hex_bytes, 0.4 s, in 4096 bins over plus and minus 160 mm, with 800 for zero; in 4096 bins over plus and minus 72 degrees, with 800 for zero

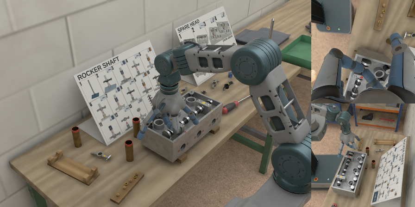R 33 752 926, -1 100 0, -37 0 93, 2, tips 0 -11 126, 102 0 153, 0 11 127, -105 0 152. Base. Camera 908, -1 57 82, 100 1 0

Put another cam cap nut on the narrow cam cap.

55E92F8AC80280884CFFF800800800800800800800800800825800812800800800
